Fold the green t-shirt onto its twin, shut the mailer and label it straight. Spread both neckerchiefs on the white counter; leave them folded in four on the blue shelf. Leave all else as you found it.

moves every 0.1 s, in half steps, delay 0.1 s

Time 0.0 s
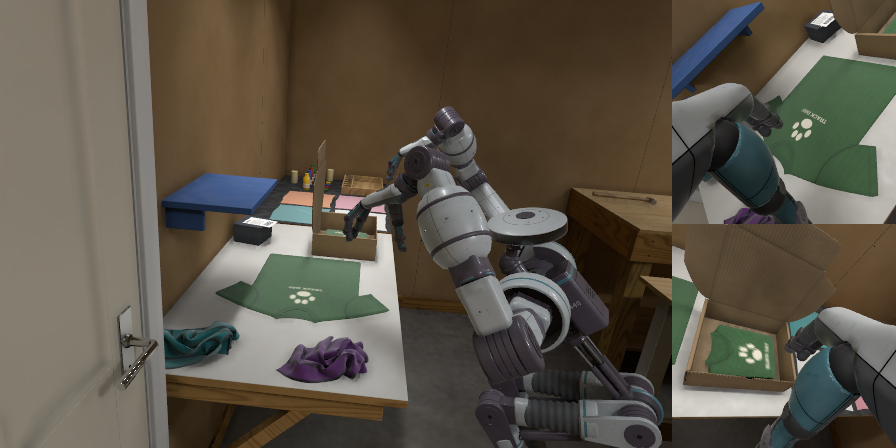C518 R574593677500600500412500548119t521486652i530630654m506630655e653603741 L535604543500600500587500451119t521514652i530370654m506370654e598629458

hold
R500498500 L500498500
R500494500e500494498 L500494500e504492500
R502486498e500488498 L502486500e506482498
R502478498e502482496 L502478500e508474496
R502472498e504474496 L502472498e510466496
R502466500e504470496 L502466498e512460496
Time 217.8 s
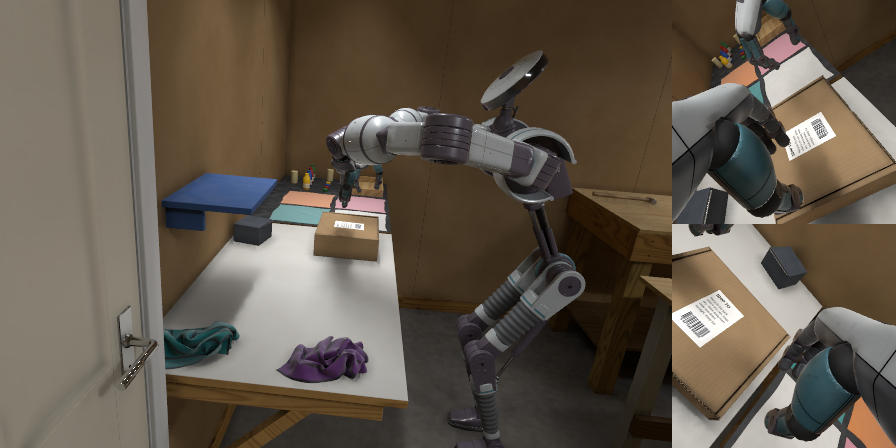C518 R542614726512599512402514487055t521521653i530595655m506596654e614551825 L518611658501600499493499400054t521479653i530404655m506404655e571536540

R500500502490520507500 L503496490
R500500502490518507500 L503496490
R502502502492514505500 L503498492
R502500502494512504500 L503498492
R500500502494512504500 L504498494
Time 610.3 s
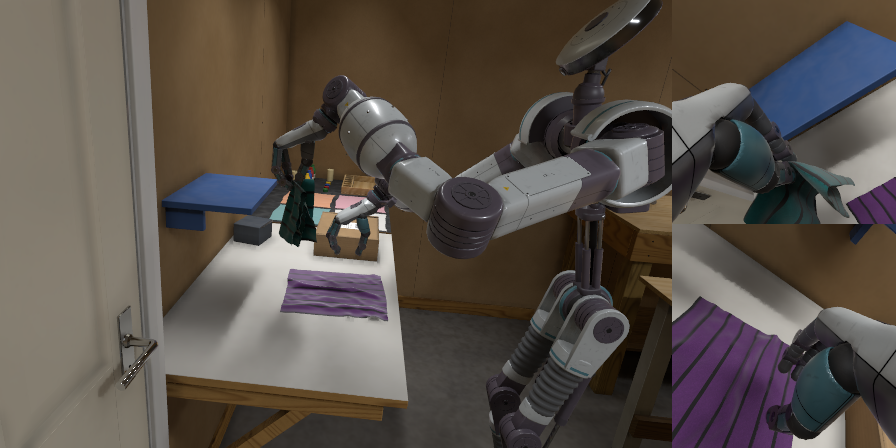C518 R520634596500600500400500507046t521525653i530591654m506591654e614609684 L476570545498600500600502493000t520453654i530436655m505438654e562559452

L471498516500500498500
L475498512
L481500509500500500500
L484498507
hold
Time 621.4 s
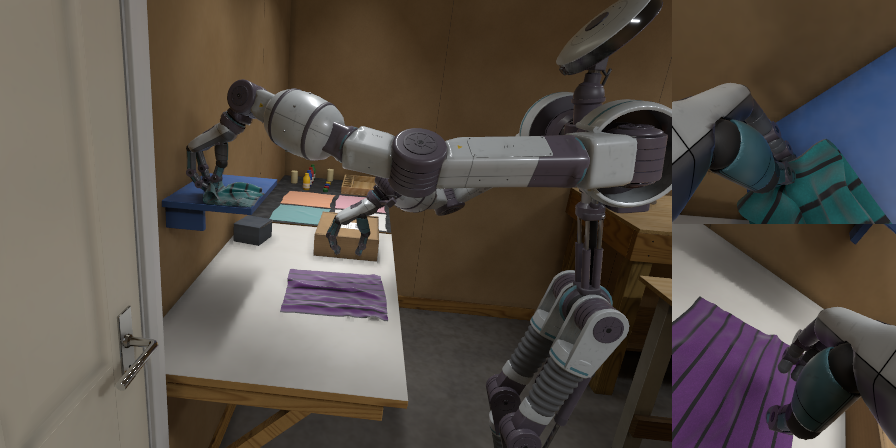C518 R520634596500600500400500507046t521525653i530591654m506591654e614609684 L422577552503600500600497493000t520453654i530436655m505438654e547544499

L494504500500500504500
L496504500500500504500
L496502500
hold
hold
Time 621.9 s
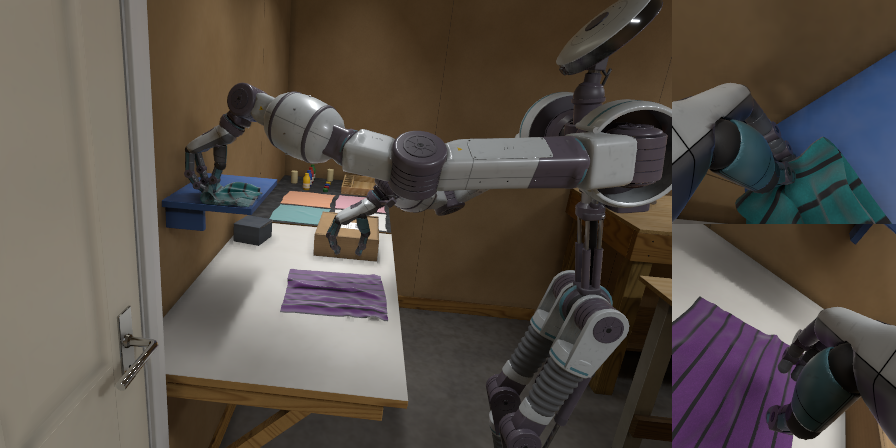C518 R520634596500600500400500507046t521525653i530591654m506591654e614609684 L420578552500600501600500493000t520453654i530436655m505438654e547545499

hold
L500500500t505466486
L500498500500500502500t504478491i499510496m501500498e499498488
L500498500498500506500t502501498i500492500m500487500e501502482
L500496500501500508500t501517499i500479499m500482501
L500494502501500508500t501523500i500478499m500478501
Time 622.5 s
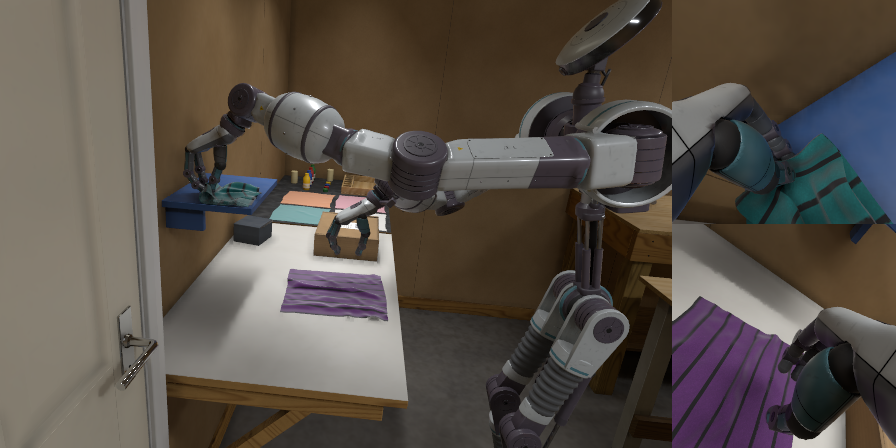C518 R520635596500600500400500507046t521525653i530591654m506591654e614609684 L420578552498600500600502493000t520452653i530433656m506433653e547546497

L500496500500500506500t500518500i500483499
L500500500500500506500t500507500i500494500
L500498500500500506500m500498500
L500498500500500506500
L500498502500500504500
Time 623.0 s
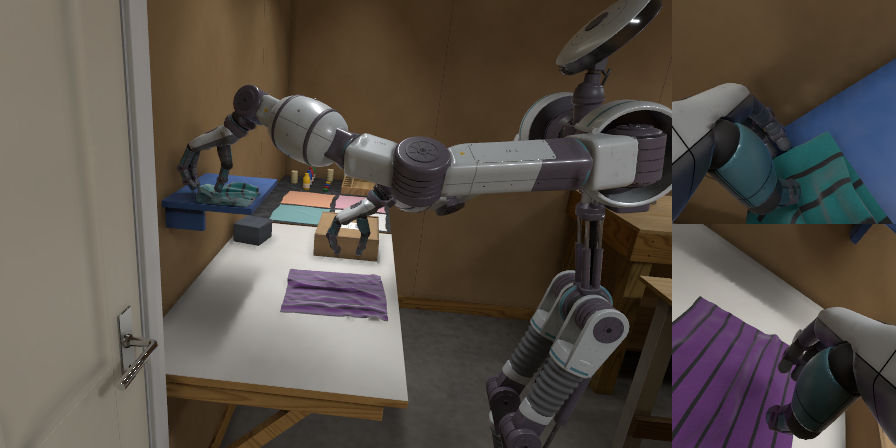C518 R520634596500600500400500507046t521525653i530591654m506591654e614609684 L420576553492600500599508493041t521473653i530411655m506411654e548548493

hold
hold
L500500500
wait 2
L504484500500500504500t500499500i500501500
L508468499500500506500t500495499i500504499m500501500
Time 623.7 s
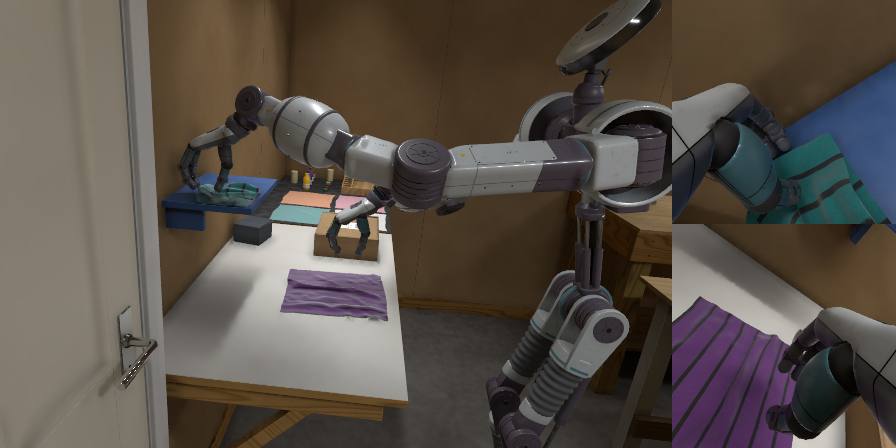C518 R520634596500600500400500507046t521525653i530591654m506591654e614609684 L420576553490599501599510493041t521473653i530412655m506412654e548548492

L512454497501500508500t500498500i500502500
L514452499501500508500t500498500i500502500
L516462501499508508500t500495499i500504499m500502499
L518478501498518506500t500501500i500501500m500500501
L518490499496526504500t500501500i500498500m500501500
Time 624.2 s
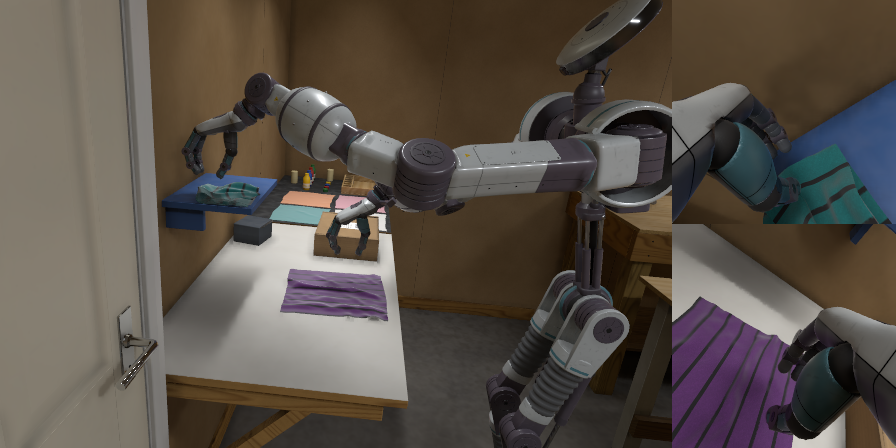C518 R520634596500600500400500507046t521525653i530591654m506591654e614609684 L423566553483599501598517491034t522469653i530416654m506413654e549547486

L520490499494532502500e507500465
L522488500492536503500m500501500e508496467
L522488502492538503500
L522494504492540503500
L522496504494540502500
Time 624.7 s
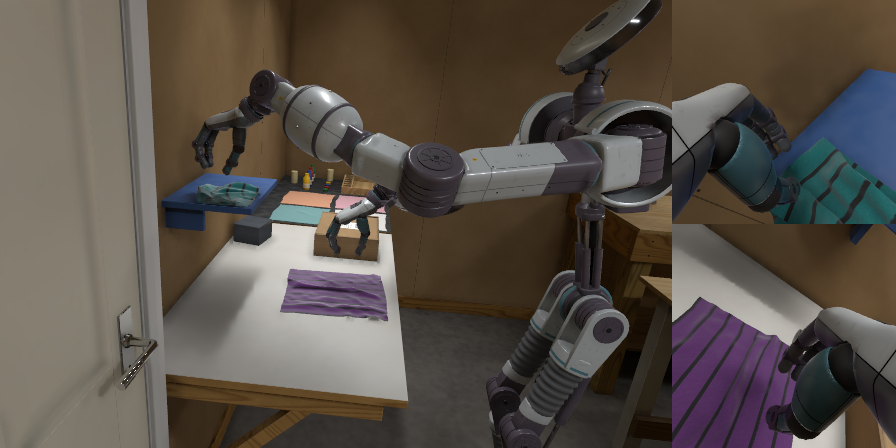C518 R520634596500600500400500507046t521525653i530591654m506591654e614609684 L428563553479598500591519462035t521470653i530414654m506414654e551548477

L522496502494538500500
L520498503494538500500
L520498505492540503500
L520500505492540503500
L520498503492538501500
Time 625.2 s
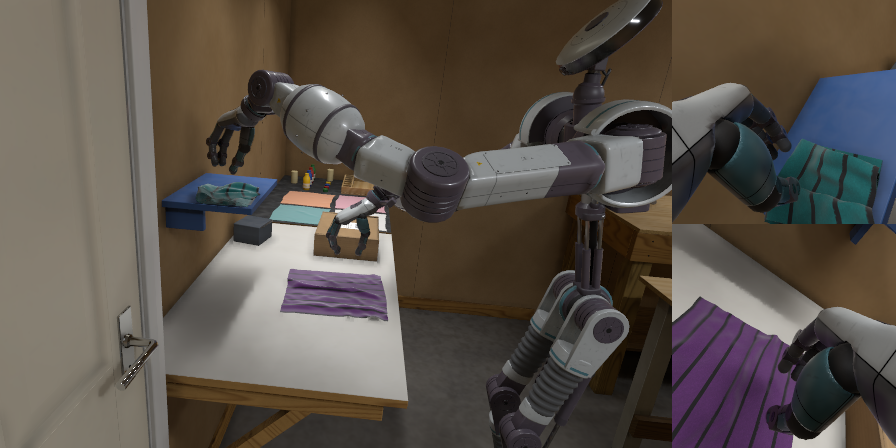C518 R520634596500600500400500507046t521525653i530591654m506591654e614609684 L434562554476597501571518432035t521470653i530414654m506414655e552549474

L518502503492538501500
L518504503492538501500
L518506505492538499500
L518508505492538499500
L518510505490538499500
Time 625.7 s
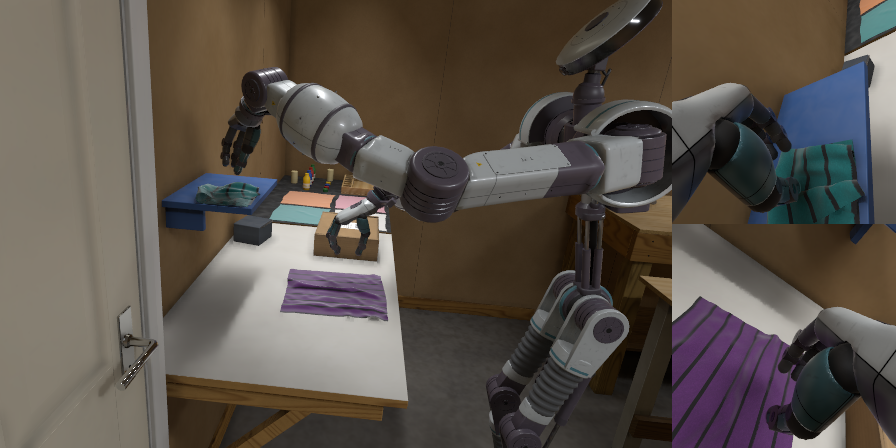C518 R520634596500600500400500507046t521525653i530591654m506591654e614609684 L439562555475597502543513411035t521470653i530414654m506414655e551549475

L516512503490536499500
L514512503492536499500e492484521
L514514503492532499500
L512512501492528499500
L510510501494524498500
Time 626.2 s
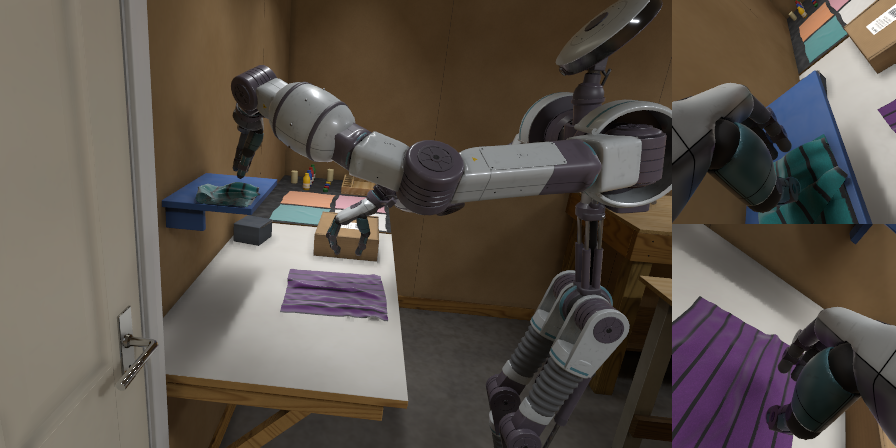C518 R520634596500600500400500507046t521525653i530591654m506591654e614609684 L443566556475597502512505401035t521470653i530414654m506414655e550547479

L508510501494520498500
L508510501494516498500
L506506504496512500500
L502504500498508500500
L500502500
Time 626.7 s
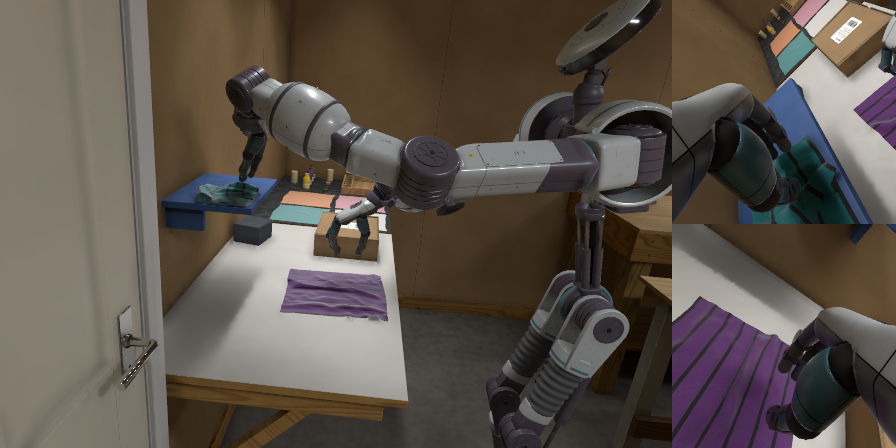C518 R520634596500600500400500507046t521525653i530591654m506591654e614609684 L446568556475597502494500400035t521470653i530414654m506414655e549546483

hold
hold
L502508500t500503500i500498500m500497500
L502516502500500498500t500504500i500497500
L502524504500500496500
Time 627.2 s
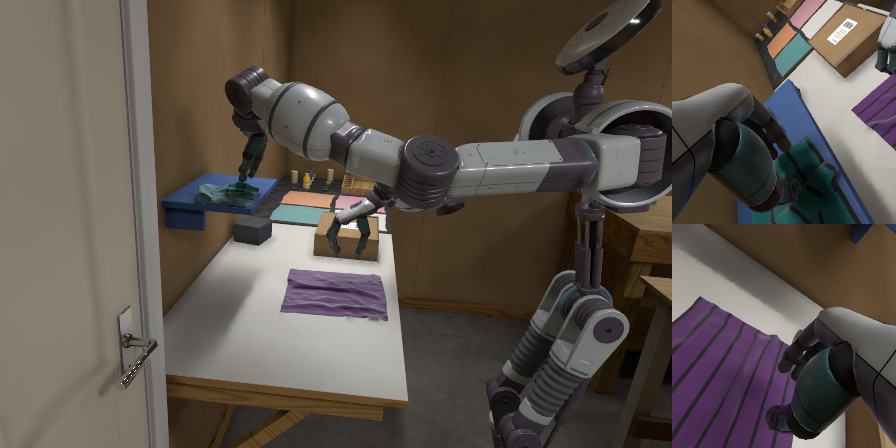C518 R520634596500600500400500507046t521525653i530591654m506591654e614609684 L446569556475597502493500400037t521470653i530413654m506413655e549546484

L502526506502500496500
L502528504502500496500
L502528504
L502522504500500498500
L502518504
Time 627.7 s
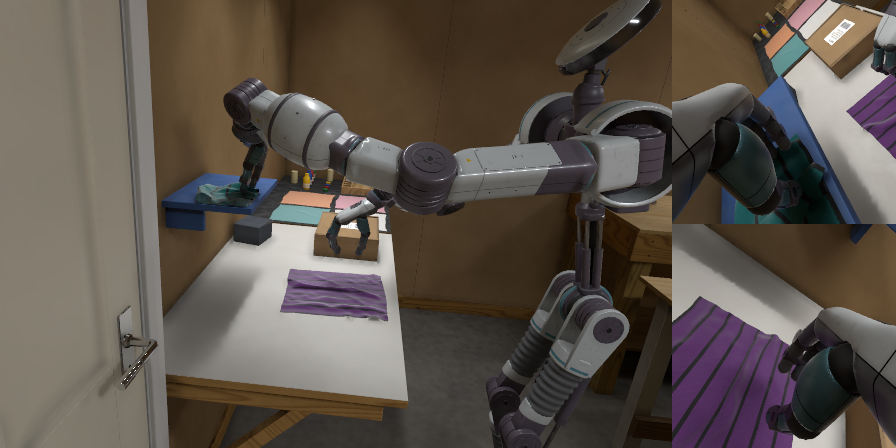C518 R520634596500600500400500507046t521525653i530591654m506591654e614609684 L446575557478598502493501400042t521474653i530411654m506411655e549550485

L500512502500500498500
hold
hold
hold
hold
L500502500
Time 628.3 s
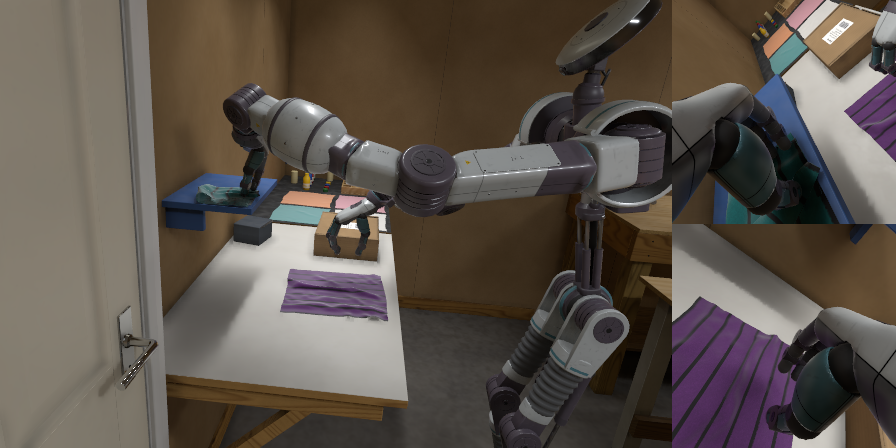C518 R520634596500600500400500507046t521525653i530591654m506591654e614609684 L447578558480598502493501400042t521474653i530411654m506411654e549551486

hold
L500504500
L500504500
L500506500
hold
hold
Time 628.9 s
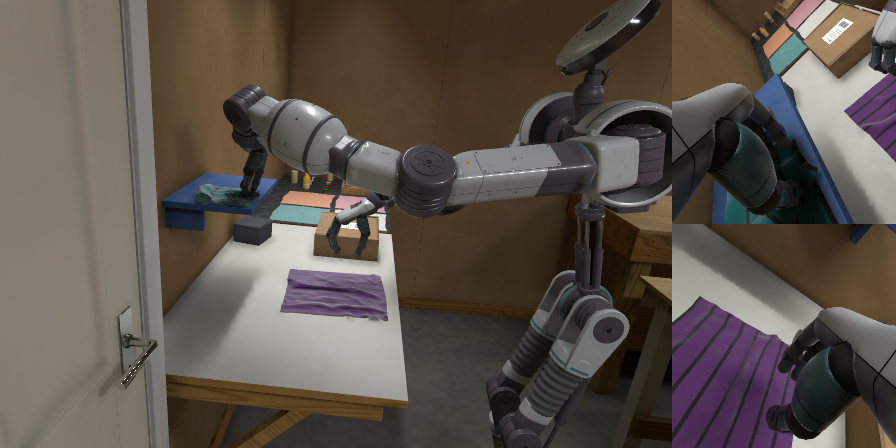C518 R520634596500600500400500507046t521525653i530591654m506591654e614609684 L447579558480598502493501400042t521474653i530411654m506411654e549551486

hold
Li500500501
hold
Li500499501
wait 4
L500504500i501498500
L500502500
hold
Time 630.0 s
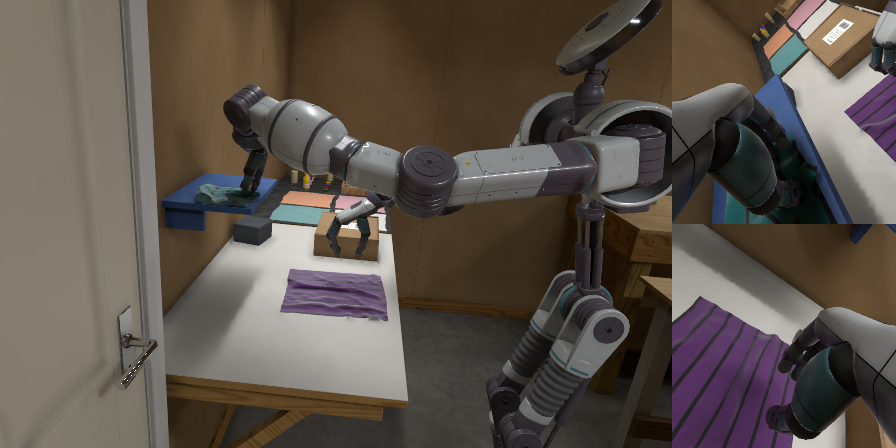C518 R520634596500600500400500507046t521525653i530591654m506591654e614609684 L447578558480598503493501400042t521474653i530411655m506411654e549551486

hold
Lt500503501i500495500m500497500
L498504498t500506501i500491500m500493500
Lt500509500i500486499m500490500
L498504498500502500500t500511500i500483499m500489500
L498504498t500511500i500482499m500489500
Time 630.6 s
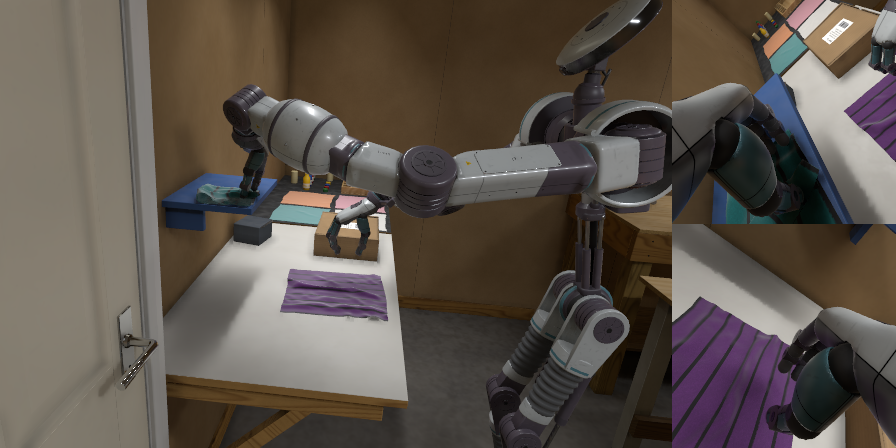C518 R520634596500600500400500507046t521525653i530591654m506591654e614609684 L447579557480598503493501400059t521481653i530400654m506402655e549551486

L498502496502502500500t500511500i500482499m500489500
L498502496t500511500i500483499m500489500
L498502496500502500500t500511500i500489499m500490500
L498502496500502500500t501509500i500501501
L498504494502502500500t501507500i500507502
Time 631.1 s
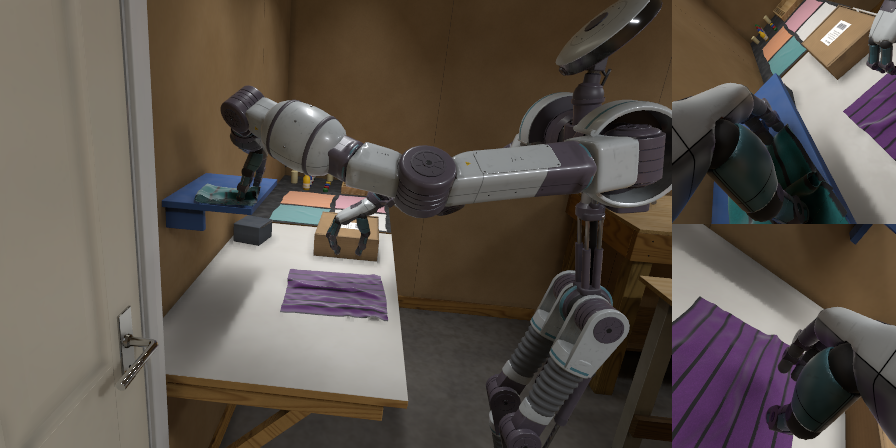C518 R520634596500600500400500507046t521525653i530591654m506591654e614609684 L446579557480598504491502400097t521498654i530376653m506385655e549551486

L498506494502502500500t500503500
L498506494500502500500t500502500
L498506494500504500500t501496500i500503500m500501500
L497506492t501492501i500505501m500503500
L495506492t501488501i500507501m500504500
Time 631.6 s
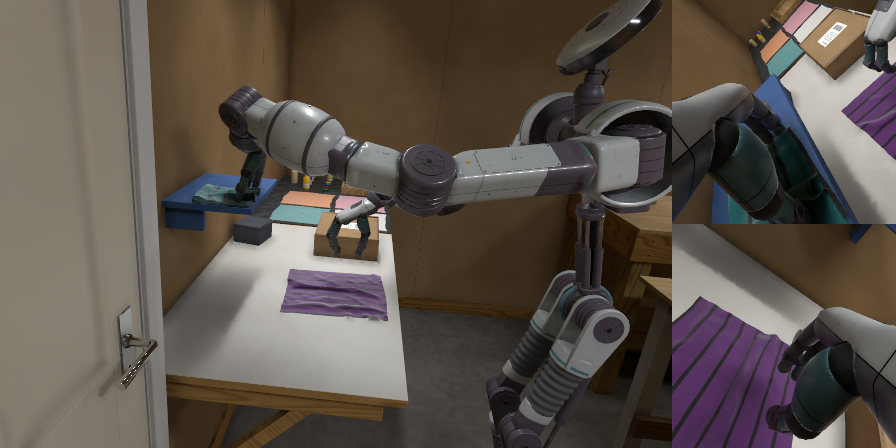C518 R520634596500600500400500507046t521525653i530591654m506591654e614609684 L446579555479598505488502401095t521500653i530384655m506384655e549551486

L496506494502502500500t501492501
L496506494t500496500i500502500
L496506494502504498500t500499500
L494506494t500501500i500498500
L494506494
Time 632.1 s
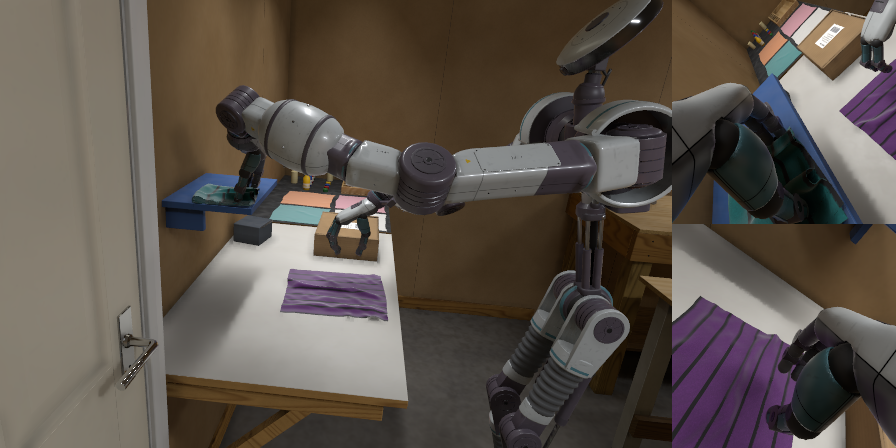C518 R520634596500600500400500507046t521525653i530591654m506591654e614609684 L445579554480598505486503401085t521493654i530389655m506388655e549550487

Lt500502499i500499499
Lt500502499
Lt500503500
Lt500501500i500501500m500502500
hold
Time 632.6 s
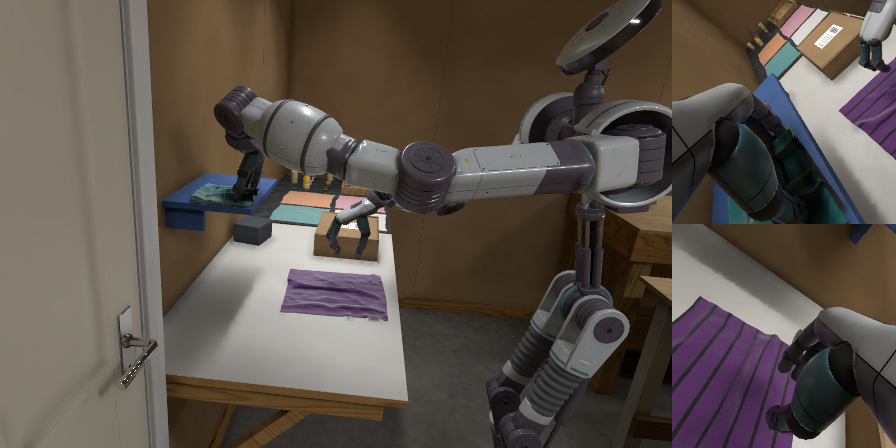C518 R520634596500600500400500507046t521525653i530591654m506591654e614609684 L445579553480598505486503401086t521495654i530388655m506389655e548549488

hold
Lt501500500
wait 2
L498504498500502500500
hold
L498504500500500502500
L500504500498500502500
L500506498
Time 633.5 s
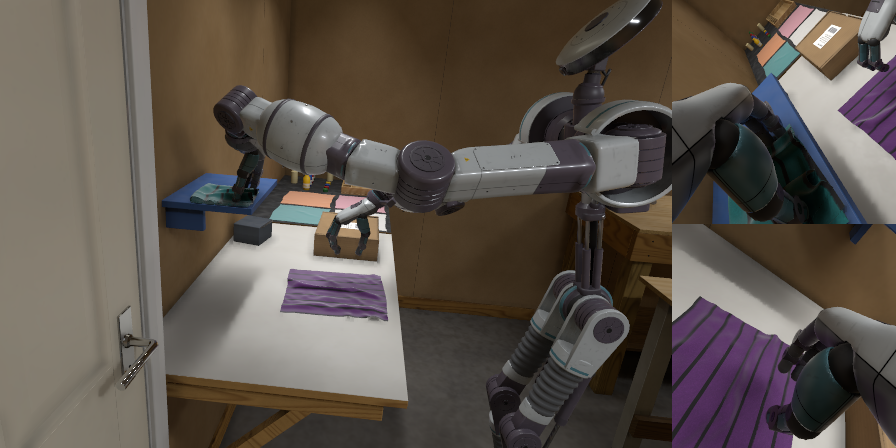C518 R520634596500600500400500507046t521525653i530591654m506591654e614609684 L445579553480598505485502401086t521495653i530389655m506389655e549549488

hold
hold
L498504500
hold
hold
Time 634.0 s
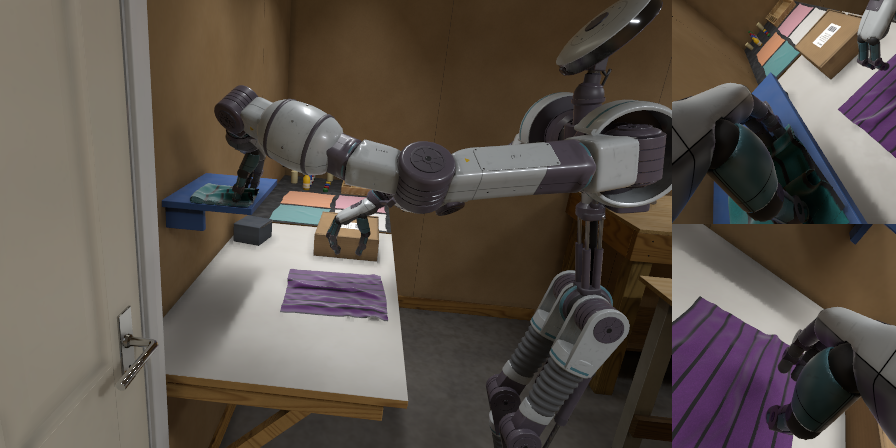C518 R520634596500600500400500507046t521525653i530591654m506591654e614609684 L445579553479598505485502401086t521495653i529388655m506389655e549549488

Lt500501500i500499500
Lt500505500i500495500m500495500
L500504498t500513500i500491501m500486500
Lt501515499i500484499m500482500
Lt501514498i500487499
Lt501510497i501490497
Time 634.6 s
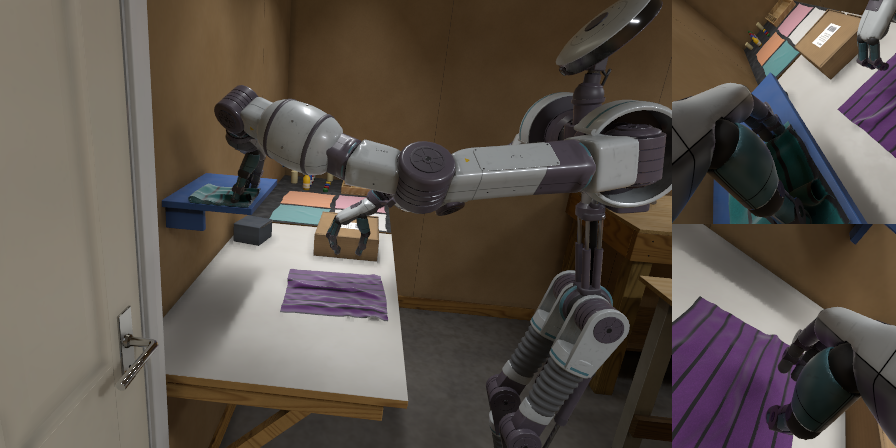C518 R520634596500600500400500507046t521525653i530591654m506591654e614609684 L445579553479598505485501401109t521507654i529378655m506376655e549549487

Lt501507498i500497499m500498500
Li500499500
Lt500499500
L500504498t500497501
hold
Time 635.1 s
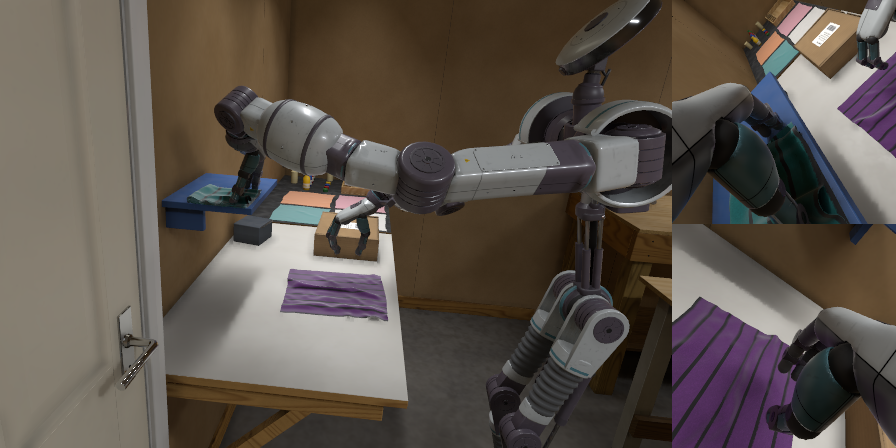C518 R520634596500600500400500507046t521525653i530591654m506591654e614609684 L445579553479598504485501401119t522517651i530370654m506370655e549550487

L498506498
L498506500t500498501
L500506500502500498500
Lt500497501
L498506498
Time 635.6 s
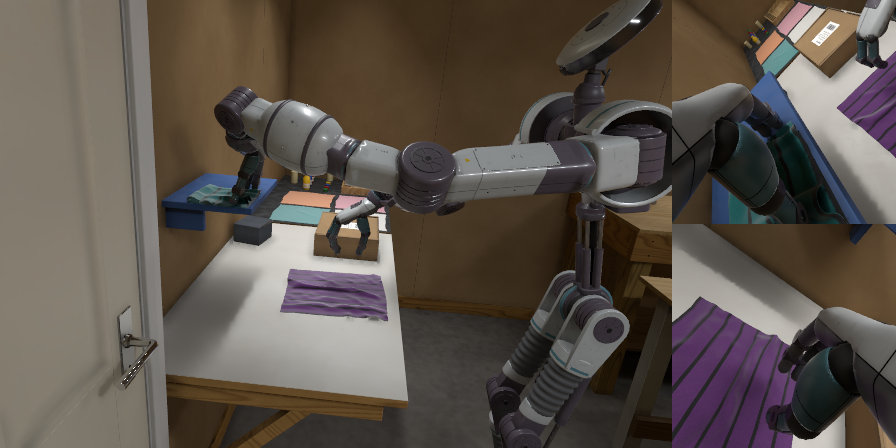C518 R520634596500600500400500507046t521525653i530591654m506591654e614609684 L445580553479598504485501401119t521516651i530370653m506370655e549550488

hold
L498506498t501497501
Lt501497501
L498504498
Lt501497501
Lt501497501
Lt501497501
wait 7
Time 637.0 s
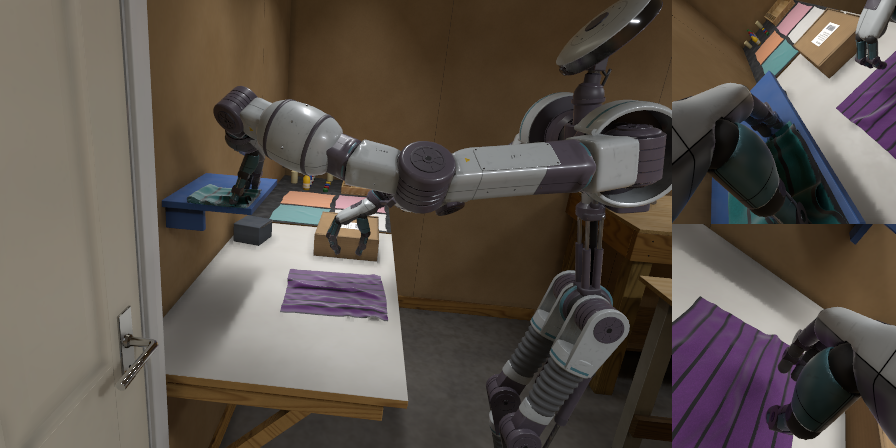C518 R520634596500600500400500507046t521525653i530591654m506591654e614609684 L445580552480598504485501401119t521514652i530370653m506370655e549549487

hold
hold
hold
hold
Lt502497501
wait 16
Lt502496500
hold
Lt502496501
hold
Lt502495501
L498498500500500500500
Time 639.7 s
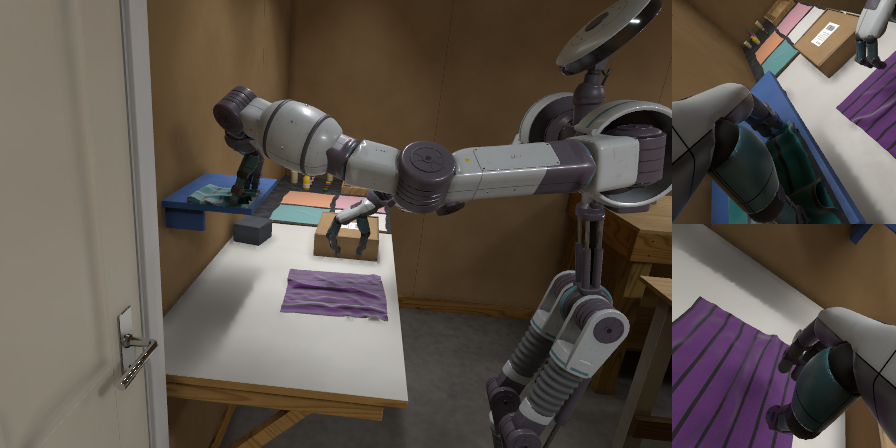C518 R520634596500600500400500507046t521525653i530591654m506591654e614609684 L445580552480598504485501401119t522513652i530370653m506370655e549549488

L498490500502498500500
L498482502504496500500t501498500
L500474500504496500500t499503500
L502470500502496500500t498505500
L500474500
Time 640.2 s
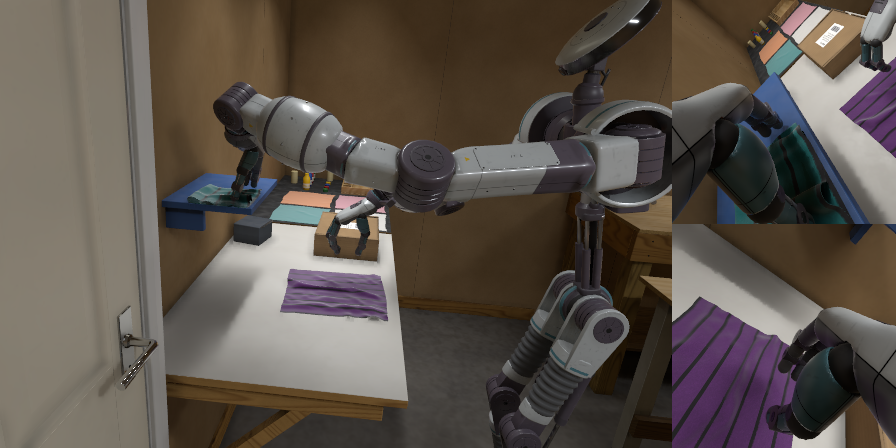C518 R520634596500600500400500507046t521525653i530591654m506591654e614609684 L444576552480598505487502401119t523509652i530370653m506370655e548548487

L500484500t499502500
hold
hold
hold
L500500500
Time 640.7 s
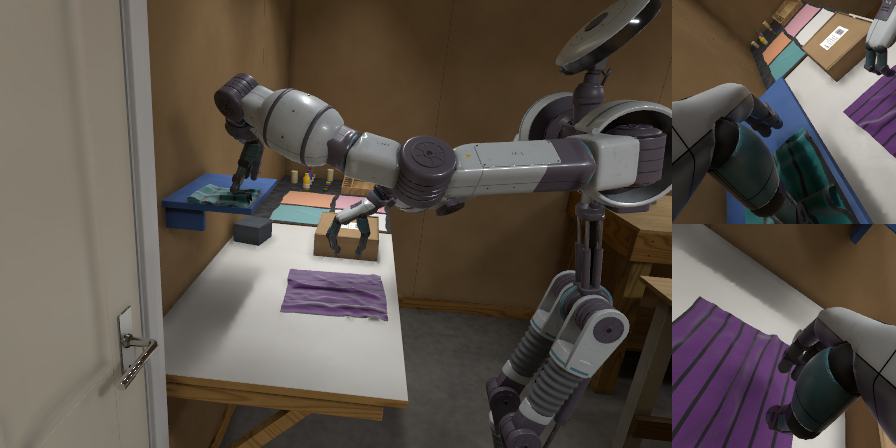C518 R520634596500600500400500507046t521525653i530591654m506591654e614609684 L444572552480598505488502401119t521514652i530370653m506370655e548546487

L500500500500498500500t500492501i500506501m500503499
L500500498t500489501i500510501m500506499
L502502494t500488501i500511501m500509500
L501500492502498500500t500489500i500510500m500510500
L501500490t500489500i500510500m500511500
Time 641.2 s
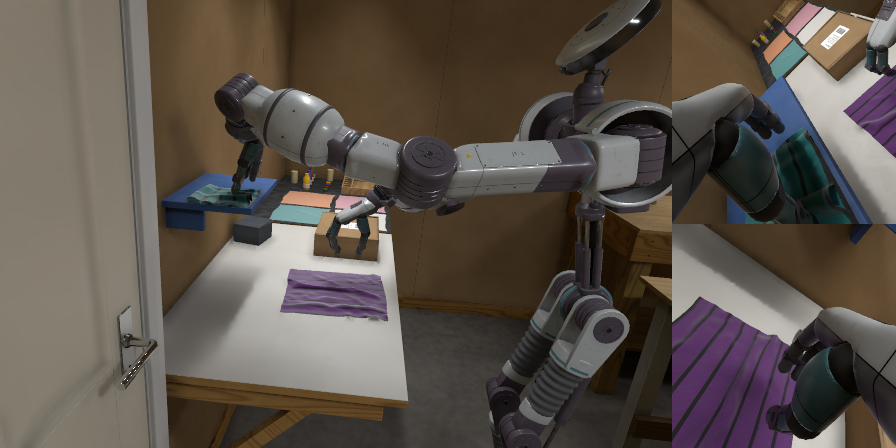C518 R520634596500600500400500507046t521525653i530591654m506591654e614609684 L445572551480598504489502401104t522503653i530380655m506376654e548547486

L501498490500498500500t500494500i500511500m500511500
L503498490t500495500i500505500m500505500
L503498490500498500500t500497500i500504500m500505500
L501500490t500499500i500501500m500501500
L501500488500498500500t500494500i500505500m500503500
